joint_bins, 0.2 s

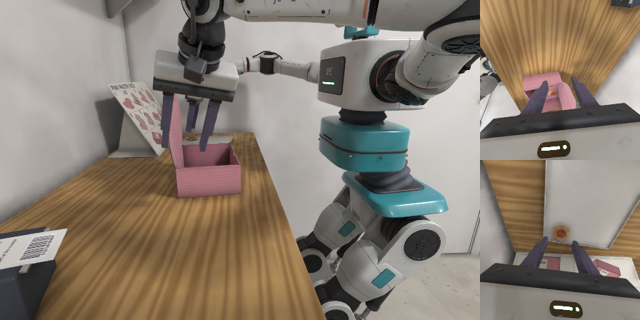R joints 107 47 -115 61 -78 71 -163, 627 -421 64, 24 -2 -97, 9 100 0, 63. L joints 125 65 -116 93 121 -70 -56, 522 293 166, 27 -43 -86, 96 23 18, 62. Torso joints 276. Base. Camera 422 812 290, -2 -95 -30, -100 2 -1

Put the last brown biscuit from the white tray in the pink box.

120 128 128 127 127 121 128 126 128 128 128 128 128 128 128 123 128 128 128 128
